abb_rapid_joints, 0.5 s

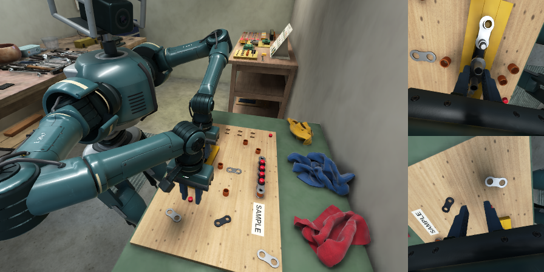R joints 111 65 -112 123 -84 82 -27, 374 -261 963, 1 1 -100, -99 11 -1, 30. L joints 110 5 -113 106 -75 65 -2, 348 -37 928, 1 0 -100, -99 10 -1, 23. Torso joints 383. Base. Camera 492 -609 1444, -19 78 -59, 97 24 1
T_ROB_R: MoveAbsJ [111.2,64.6,-111.8,123.5,-84.0,82.5,-26.8], vmax, fine, tool0;
T_ROB_R: g_MoveTo 30.2;
T_ROB_L: MoveAbsJ [110.4,5.0,-113.3,106.1,-75.3,64.9,-2.1], vmax, fine, tool0;
T_ROB_L: g_MoveTo 23.1;
Set_torso [383.1];
Set_base [0.0,0.0,0.0];

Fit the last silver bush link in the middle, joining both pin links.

T_ROB_L: MoveAbsJ [108.4,4.1,-115.1,105.7,-77.6,63.1,-1.2], vmax, fine, tool0;
T_ROB_L: g_MoveTo 0.0;
Set_base [-0.1,0.0,0.0];
